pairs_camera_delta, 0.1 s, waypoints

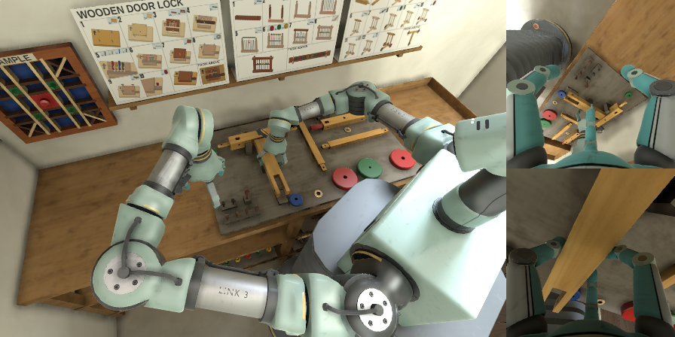R 84 -37 1103, -5 56 83, 95 -24 22, 57, tips 0 -49 147, 21 19 145, -26 18 145. L -126 51 706, -2 56 83, -100 -4 1, 100, tips 0 58 147, 50 -29 147, -50 -29 147. Base. Camera 1780, 2 -56 -83

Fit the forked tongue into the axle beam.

R: position x=-2 y=-2 z=+1 rotation rx=+0.1 ry=+0.5 rz=+0.1 grip=+20 thumb thumb_x=+0 thumb_y=-9 thumb_z=+0 index index_x=+16 index_y=+7 index_z=+1 middle middle_x=-14 middle_y=+7 middle_z=+1 | L: position x=+0 y=+0 z=+0 grip=+1 thumb thumb_x=+0 thumb_y=+1 thumb_z=+0 index index_x=+0 index_y=+0 index_z=+0 middle middle_x=+0 middle_y=+0 middle_z=+0 | base forward=+0 left=+0 turn_left=+0.1
